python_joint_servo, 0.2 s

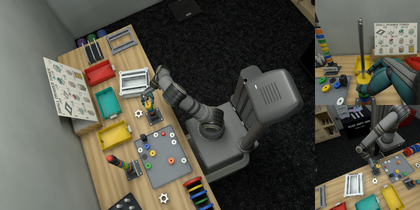R joints 33 37 -45 112 82 84 -81, 328 -274 951, 27 65 -71, 92 -40 -1, 21, tips 14 15 105, 12 60 106, 6 38 53. Torso joints 555. Base. Camera 290 330 2268, -1 -40 -92, -91 38 -16
arm.servo_j([0.583, 0.648, -0.788, 1.947, 1.438, 1.463, -1.415])
arm.gripper.move(0.021)
arm.move_thumb(0.014, 0.015, 0.105)
arm.move_index(0.012, 0.060, 0.106)
arm.move_middle(0.006, 0.038, 0.053)
torso.move(0.555)
base.move(0.000, 0.000, 0.000)

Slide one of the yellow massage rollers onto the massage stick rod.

arm.servo_j([0.590, 0.665, -0.779, 1.949, 1.450, 1.458, -1.433])
arm.gripper.move(0.006)
arm.move_thumb(0.015, 0.028, 0.102)
arm.move_index(0.013, 0.048, 0.103)
